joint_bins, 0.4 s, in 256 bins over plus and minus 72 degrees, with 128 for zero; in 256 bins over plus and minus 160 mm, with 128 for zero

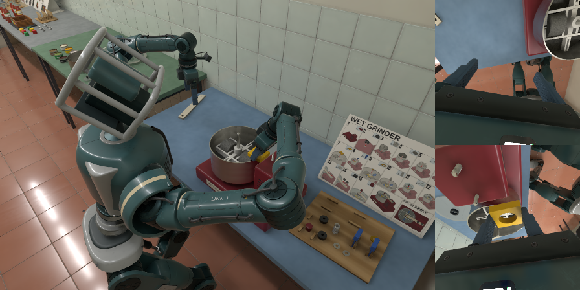R joints 121 45 -108 101 131 -77 124, 429 -129 297, -11 38 -92, -96 -28 0, 51. L joints 142 56 -114 113 123 -99 43, 360 249 353, -1 0 -100, -18 -98 0, 110. Torso joints 327. Base. Camera -25 -708 952, 35 68 -65, 87 -48 -4

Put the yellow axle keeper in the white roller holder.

126 101 132 116 130 137 143 96 128 128 128 128 128 128 128 255 129 128 128 128
